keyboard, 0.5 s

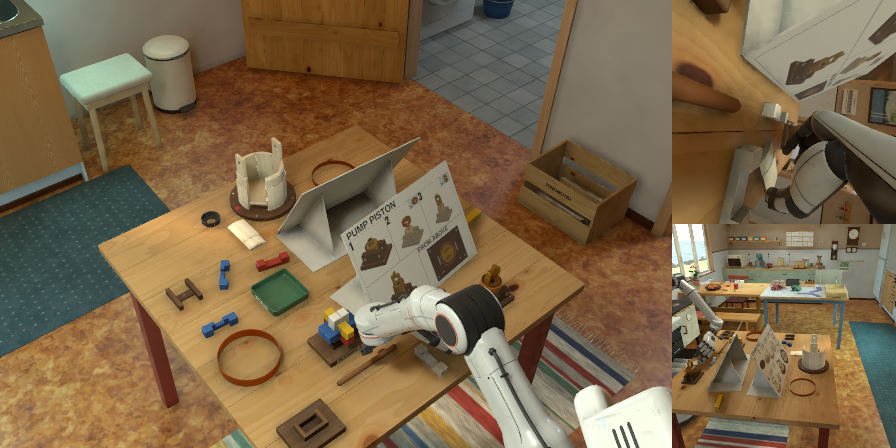R 307 1425 1137, 81 58 -13, 16 0 99, 42, tips 21 23 177, 21 111 178, 9 62 106, -14 57 93, -31 55 85. Base. Camera 1464, 0 68 74, 100 0 0

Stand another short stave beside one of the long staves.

> d2 f8 w2 x1
